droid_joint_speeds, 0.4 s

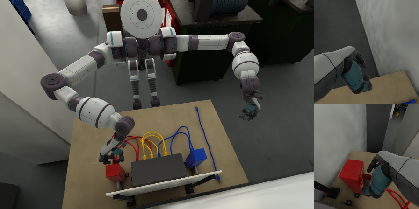R joints 130 44 -104 102 -121 98 -17, 834 -276 168, 50 8 -86, -8 -99 -13, 16, tips 24 32 133, 26 83 135, 9 55 92. L joints 148 80 -113 103 -108 78 -50, 735 573 220, 48 -36 -80, 1 -91 42, 16, tips 24 -33 133, 25 -84 135, 9 -54 93. Torso joints 390. Base. Camera 1073 -98 1069, -54 13 -83, 19 98 3

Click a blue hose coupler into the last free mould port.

[0.08, 0.09, 0.03, 0.16, 0.06, 0.10, 0.01, 0.86, 0.000, 0.000, 0.000, 0.000, 0.000, 0.000, 0.000, 0.000, 0.000, -0.06, -0.09, -0.01, 0.22, -0.22, 0.37, 0.84, 0.87, 0.000, 0.000, 0.000, 0.000, 0.000, 0.000, 0.000, 0.000, 0.000, 0.002, 0.000, 0.000, 0.000]
